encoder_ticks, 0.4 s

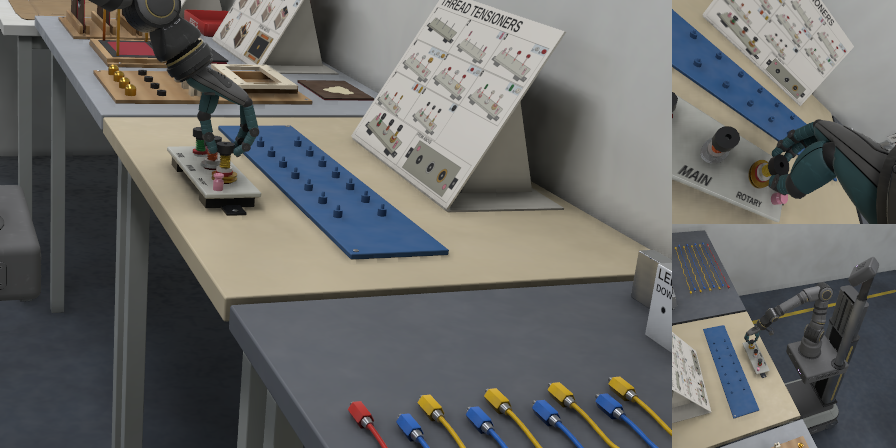R joints 145 19 139 130 -31 30 28, 427 -66 78, 0 0 -100, 97 -24 0, 19, tips 7 23 104, 22 53 105, 5 57 106. Torso joints 439. Base. Camera 35 -1536 470, 34 89 -31, 94 -33 8
3695,2260,3625,3524,1691,2390,2362,19,7,23,104,22,53,105,5,57,106,439,0,0,2048

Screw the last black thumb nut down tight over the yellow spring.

3694,2263,3623,3523,1690,2393,2361,30,10,18,104,21,61,105,5,61,105,439,0,0,2048
